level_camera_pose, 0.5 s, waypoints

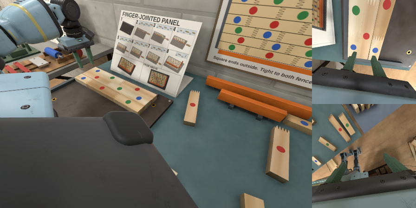R 308 87 -247, 0 100 0, 54 0 -84, 110. L -326 299 588, -1 100 1, -64 0 -77, 44. Base. Head 57 44. Camera 1245, 0 69 72, 100 0 0
R577522188500600500554500416110 L419575397499600501436500423044 B500500500 E500500

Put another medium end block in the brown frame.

L448575375500600501420500440056
